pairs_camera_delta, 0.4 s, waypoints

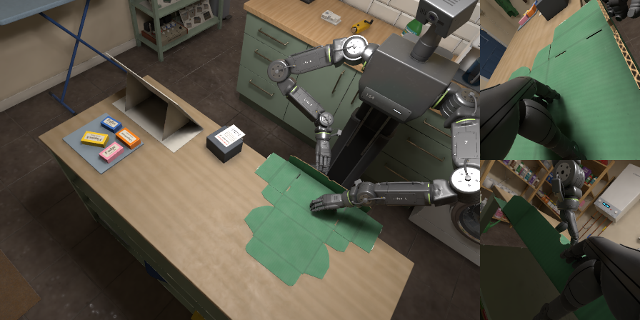R 362 31 1317, -8 87 48, -4 48 -88, 81, tips 13 -10 103, 18 88 104, 4 90 105, -10 87 102, -23 86 87. L 344 193 1232, -12 58 80, 97 22 -2, 81, tips 12 8 104, 17 -87 105, 3 -90 103, -11 -90 102, -24 -88 86. Base. Camera 1918, 12 -58 -81

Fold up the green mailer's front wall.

R: position x=-20 y=+17 z=-16 rotation rx=+4.4 ry=-1.8 rz=+3.1 thumb thumb_x=+0 thumb_y=+0 thumb_z=+0 index index_x=+0 index_y=+1 index_z=+0 middle middle_x=+0 middle_y=+0 middle_z=+0 ring ring_x=-2 ring_y=+8 ring_z=-1 little little_x=-1 little_y=+2 little_z=-2 | L: position x=+1 y=+6 z=+9 rotation rx=+0.0 ry=+1.9 rz=-1.3 grip=-1 thumb thumb_x=+0 thumb_y=+0 thumb_z=+0 index index_x=+0 index_y=+0 index_z=+0 middle middle_x=+1 middle_y=+1 middle_z=+2 little little_x=+0 little_y=+0 little_z=-1 | base forward=+0 left=+0 turn_left=+0.0
